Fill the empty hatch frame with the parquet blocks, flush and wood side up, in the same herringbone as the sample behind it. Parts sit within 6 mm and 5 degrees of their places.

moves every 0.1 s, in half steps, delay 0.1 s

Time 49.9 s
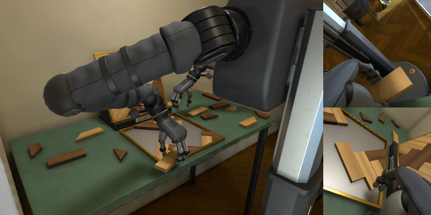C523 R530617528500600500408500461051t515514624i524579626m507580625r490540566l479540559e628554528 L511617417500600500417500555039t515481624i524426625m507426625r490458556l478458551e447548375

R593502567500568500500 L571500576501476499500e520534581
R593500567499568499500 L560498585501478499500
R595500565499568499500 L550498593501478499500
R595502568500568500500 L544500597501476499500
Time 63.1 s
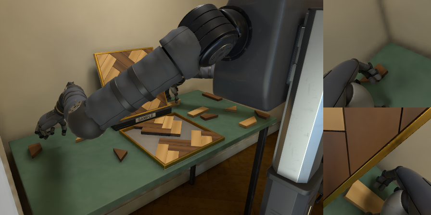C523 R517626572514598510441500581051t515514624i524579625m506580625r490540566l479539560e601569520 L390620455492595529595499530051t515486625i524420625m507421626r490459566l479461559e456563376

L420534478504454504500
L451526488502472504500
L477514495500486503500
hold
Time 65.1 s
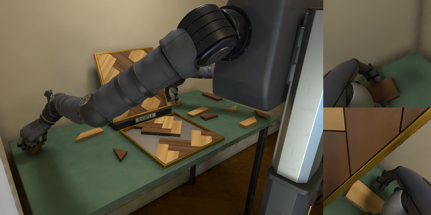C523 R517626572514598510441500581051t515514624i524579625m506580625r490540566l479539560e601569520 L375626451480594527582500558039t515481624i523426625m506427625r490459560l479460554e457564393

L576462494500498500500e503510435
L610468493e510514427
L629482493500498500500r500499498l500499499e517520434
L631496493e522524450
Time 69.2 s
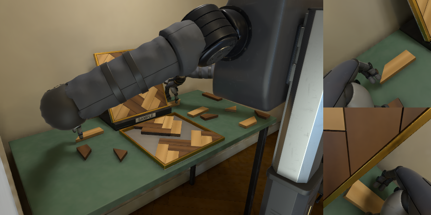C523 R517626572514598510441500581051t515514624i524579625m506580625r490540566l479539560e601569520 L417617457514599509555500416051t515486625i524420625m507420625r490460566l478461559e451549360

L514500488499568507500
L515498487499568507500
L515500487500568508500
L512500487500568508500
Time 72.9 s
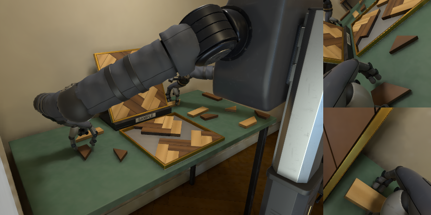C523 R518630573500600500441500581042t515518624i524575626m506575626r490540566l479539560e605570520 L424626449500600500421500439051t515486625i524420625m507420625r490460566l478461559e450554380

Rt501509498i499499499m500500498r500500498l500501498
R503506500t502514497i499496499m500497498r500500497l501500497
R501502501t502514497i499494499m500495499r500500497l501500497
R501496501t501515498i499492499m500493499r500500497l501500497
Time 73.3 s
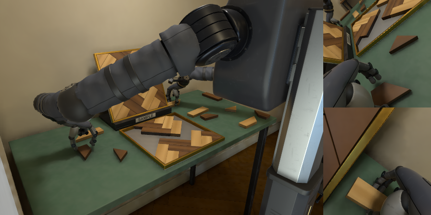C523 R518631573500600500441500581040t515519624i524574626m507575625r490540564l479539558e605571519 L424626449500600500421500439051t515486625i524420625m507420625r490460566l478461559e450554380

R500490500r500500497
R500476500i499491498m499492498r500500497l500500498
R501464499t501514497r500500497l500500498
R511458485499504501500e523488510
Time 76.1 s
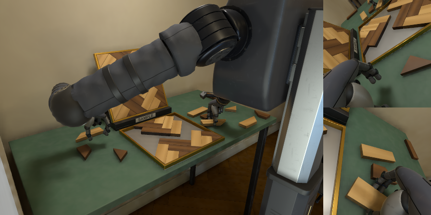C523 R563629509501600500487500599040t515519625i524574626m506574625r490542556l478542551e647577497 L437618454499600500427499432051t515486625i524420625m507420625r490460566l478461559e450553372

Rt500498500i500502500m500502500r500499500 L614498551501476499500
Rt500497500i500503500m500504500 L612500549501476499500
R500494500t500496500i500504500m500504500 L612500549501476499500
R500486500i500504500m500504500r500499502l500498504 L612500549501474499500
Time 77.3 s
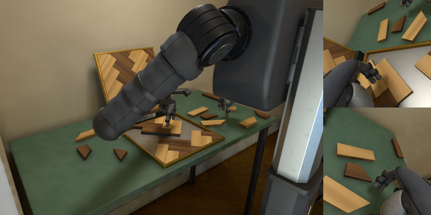C523 R581617515500600500489500599052t515513625i524580626m507580626r490541564l478540558e660559504 L513617487500600500474500403051t515486625i524420625m507420625r490460566l478461559e465574392

R616500542500542500500 L610500549500474500500
R615500543500560500500r500500501l500499501 L610502549500476500500
R615506543500570500500 L611508548501476501500e598528571
R618514543501572499500 L611514548501476501500e602520567
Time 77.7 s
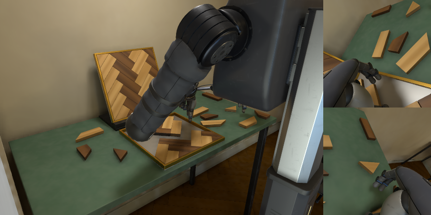C523 R606617524499600500522501598052t515513625i524580626m507580626r490540566l479539559e667528512 L536617497501600499493500400051t515486625i524420625m507420625r490460566l478461559e484584408

R619526542500572497500 L611526548500476500500e592502571
R613534539500568497500 L608534545500478500500e570480581
R585532532500552500500 L579534535501484501500e545472569
R553526519500532500500 L548526522501490501500e526478546
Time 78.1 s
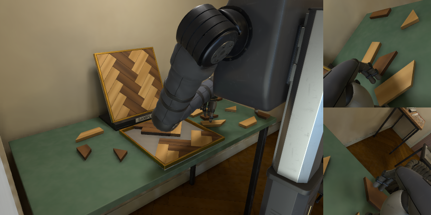C523 R630624532500600500566500575052t515513625i524580626m507580626r490540566l478539559e664515517 L560623507500600500509500400051t515486625i524420625m507420625r490460566l478461559e503584423

R523514508501514499500 L520514508501494499500e511488521
R506504500 L506504500
hold
hold
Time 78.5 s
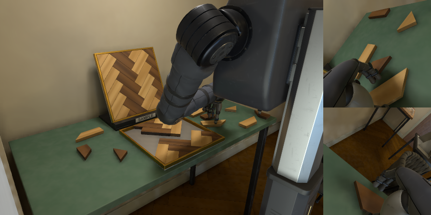C523 R635626534500600500573500568052t515513625i524580626m507580626r490540566l478539559e664515517 L564626509500600500513500401051t515486625i524420625m507420625r490460566l478461559e507581429

L499512501
L497524500t500496500i500504500m500504500
L499526499t500488500i500512500m500512500e499500499
L500522497t500488500i500512500m500512500e496496504
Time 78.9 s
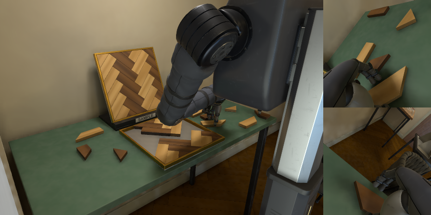C523 R635626534500600500573500568052t515513625i524580626m507580626r490540566l478539559e664515517 L564629509500600500513500401049t515485625i524421625m507421625r490460566l478461559e507582429

Lt501497499i500500499m500500499
L499508499t501491498i499501499m499501498r500500498l501500498
Lt502485497i499503499m499503498r500500497
Li499506499m500505498l501500497
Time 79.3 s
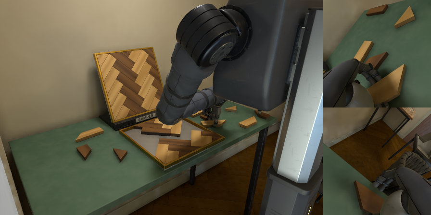C523 R635626534500600500573500568052t515513625i524580626m507580626r490540566l478539559e664515517 L564631509500600500513500401040t515481624i524425625m506425625r490460565l479461558e507581429

L499496499t501486498i499508499m500507499r500500497
L500490500r500500497l501500498
L499476501l500500498
L497464500500502500500t501486497r500500497l500500498
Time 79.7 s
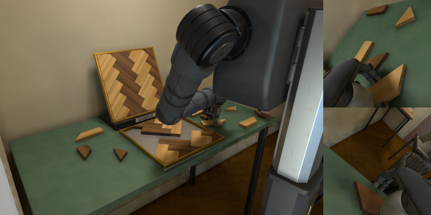C523 R635626534500600500573500568052t515513625i524580626m507580626r490540566l478539559e664515517 L564630509500600500513500401040t515480625i523426625m506426625r491460561l479461555e506581429

L484458496500510500500
L464456494500520500500r499499497l500499498
L430458487499538501500
L401462477500554500500e370454473
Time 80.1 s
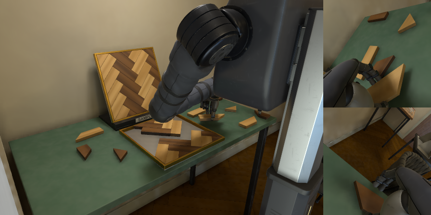C523 R635626534500600500573500568052t515513625i524580626m507580626r490540566l478539559e664515517 L559621508500600500502500400039t515480624i523426625m506426625r490459558l479460553e501579430

L387478469499564499500r500499498l500499499
L388492462499566499500
L393498456499566499500
L397500449500566500500r500498499l500499499
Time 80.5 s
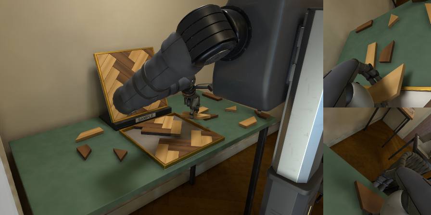C523 R634626534500600500573500568052t515513625i524580626m507580626r490540566l478539559e664515517 L535617501499600500457499410039t515480624i523426625m506426625r490458556l478459552e474568422

L400500440500564500500
L403500435499564499500
L406500427499564499500
L415500421499564499500
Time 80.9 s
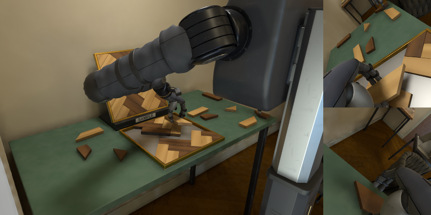C523 R635626534500600500573500568052t515513625i524580626m507580626r490540566l478539559e664515517 L517617490499600500425499434039t515480624i523426625m506426625r490457556l478458551e456554411

L423500415499566499500
L430504408499566499500
L435518402499566499500
L442532403497562500500
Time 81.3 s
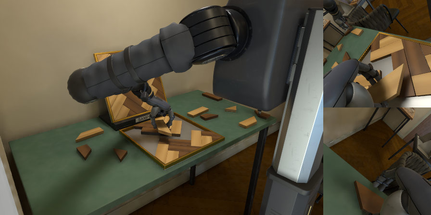C523 R635626534500600500573500568052t515513625i524580626m507580626r490540566l478539559e664515517 L500617473500600501403500476039t515480624i523426625m506426625r490457556l478458551e450550399

L457534425497548500500
L474528452497530500500e497498489
L489518476499516501500
Lt500486497m500507498
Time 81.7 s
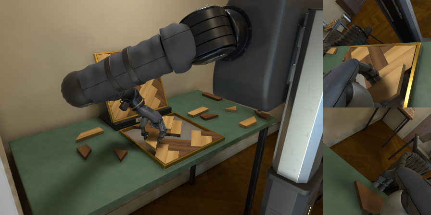C523 R635626534500600500573500568052t515513625i524580626m507580626r490540566l478539559e664515517 L491623457500600500401500512039t515480624i523426625m506426625r490457556l478458551e449550392

hold
hold
R501512499 L500506497
R503524500500502500500t500505500i500495500m500495500 L500512497
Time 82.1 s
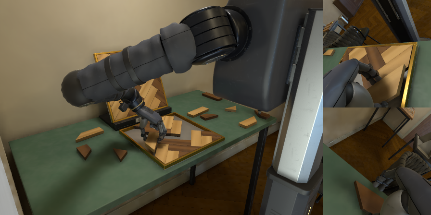C523 R635626534500600500573500568052t515513625i524580626m507580626r490540566l478539559e664515517 L491624456499600500401499514039t514480624i523426625m506426625r490457556l478458551e448549392

R503526500t500512500i500487500m500487500 L500514497
R500520500t500512500 L501512499
R499512501t500502499i499499499m500499499
Rt501509498i499499499m499499498r500500499l501500499 L500502497t500489498i500505499m500505498
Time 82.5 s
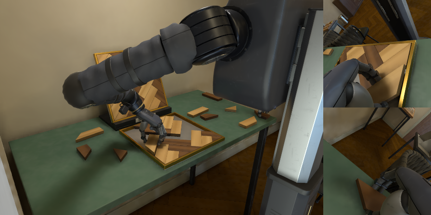C523 R635631534500600500574500568040t515517625i525572626m507572627r490540566l478539559e666521515 L491627456499600500401499514039t514480624i523426625m506426625r490457556l478458551e449551392

Rt502515497i499496499m499496498r500500497l501500497 Lt500496500i500502500m500502500
R500500500t502515497i499494499m500494498 L501502499t500501500i500499500m500499500
R501496499t501515497i499491498m500492498r500500497l501500497 Lt500502500i500498500m500498500
R501490499r500500497 L500500500t500503500i500497500m500497500
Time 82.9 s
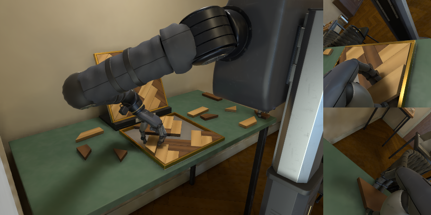C523 R635631534500600500574500568040t515519624i524574626m506574625r490540563l479539557e666522514 L491627456499600500401499513041t514481625i524425626m506425625r490457556l478458551e449551392

R500476500l500500498 L500492500t500504500i500496500m500496500
R497464500r500500497l500500498 L500486500r500502504l501502504
R485458502 L499482499500496500500t501502500l500501503
R463458501500498500500r500501497l500501498 L500480500499492499500r500502507l501502505
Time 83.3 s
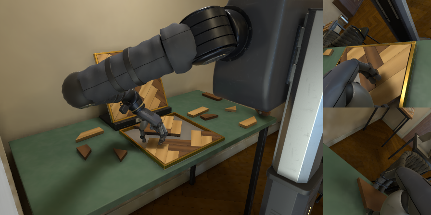C523 R634626534500600500574500568039t515519624i524573625m506573625r490540560l479539554e664516517 L491625456499600500401499513050t514486624i524421625m507421625r490458558l478459553e449550392

R429458503500490500500 L500480500500490500500r500500504l500501503
R400462503497478500500 L500480500500490500500r500500504l500500503
R385476498497458500500r500501499l500501499 L493482502500484500500l500500502
R384492493500440500500 L486484506501478499500r500500502
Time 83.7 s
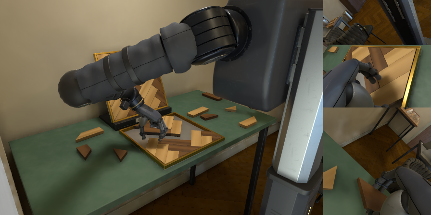C523 R618617535500600499565501576039t515519624i524573625m506573625r490541557l479540552e665519516 L491621456500600500400500506051t515486624i524421625m507420625r490459564l478460557e448549389

R383500488501430501500e497602473 L485484508501474499500r500500502l500500501
R385502481501428501500r499501499l500501499e485584484 L480484506500472500500l501500501
R386502474501428501500e477572490 L469490513500472500500r500501501
R388502465501428501500e473564494 L458496516500472500500
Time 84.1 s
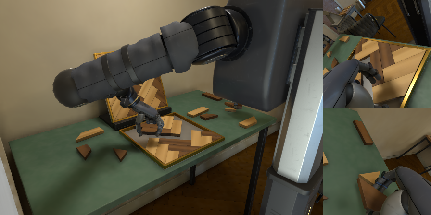C523 R596617533500600499527501596039t515519624i524573625m506573625r490542557l478541551e665541510 L488618457500600500401500489051t515486624i524421625m507420625r490459566l478460558e447547385

R391500456501428501500 L451498518500472500500l500501501
R396500448499428501500 L447498519500474500500
R400500438499428501500 L443500518500474500500e497490494
R407502430499430501500 L443500518500472500500
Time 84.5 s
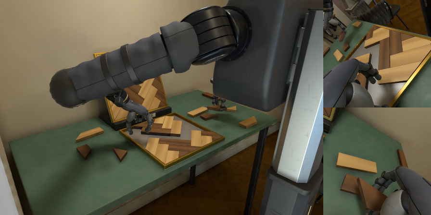C523 R570617522501600500469501595039t515519624i524573625m506573625r490542556l478542551e659554509 L476617461500600500406500467051t515486624i524421625m507420625r490460566l479461560e446546382

R413502420499430501500 L443500515500472500500
R420502413499428501500 L444500514500474500500
R428500407499428501500e459528509 L442500512501476501500
R438500408499428501500e458522513 L442500509501480501500
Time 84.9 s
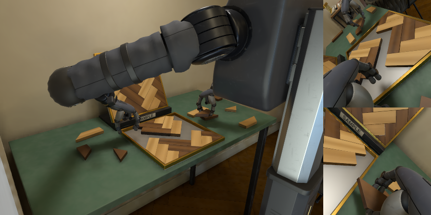C523 R554617508501600500430501572039t515519624i524573625m506573625r490542556l478542551e650563509 L465617464500600500413500451051t515486624i524421625m507420625r490460566l479461560e446545381

R456502427499428501500e471500520 L442500507500486500500
R475502453500430500500e486476530 L442500504500490500500
R491502478499430501500 L442500501500492500500
R501502493497428500500 L443502497499494501500
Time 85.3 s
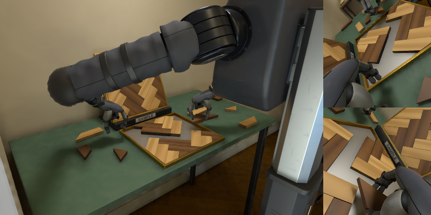C523 R543617492501600501402500521039t515519624i524573625m506573625r490542556l478542551e643564513 L451617466500600500420500440051t515486624i524421625m507420625r490460566l479461560e446544382

R503502500497428500500 L444504492
R503502503499430499500 L444508487
R503500503499432499500 L445510480
R501500501497430500500 L448510477
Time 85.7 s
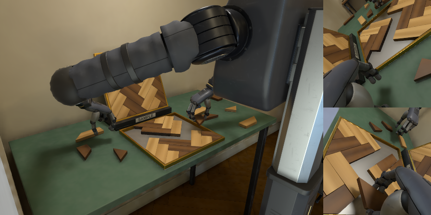C523 R543617492501600501405501469039t515519624i524573625m506573625r490542556l478542551e641554522 L439618464500600500421500438051t515486624i524421625m507420625r490460566l479461560e446545383

R501500501499430501500 L453514468
R501500501499430501500 L459518462e500500492
R501500501500428500500 L462520459e501500490
R500502500500428500500 L463518460e501500493
